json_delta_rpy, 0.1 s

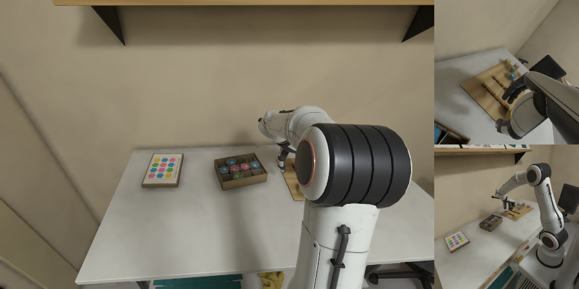R 628 -201 111, 1 -4 -100, 22 -98 4, 53, tips 21 29 177, 33 104 178, 9 104 178, -14 57 94, -30 55 85. Base. Camera 28 152 699, 80 -4 -60, -5 -100 0

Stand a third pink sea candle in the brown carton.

{"arm": {"position": {"x": -2.0, "y": -22.9, "z": 0.8}}}
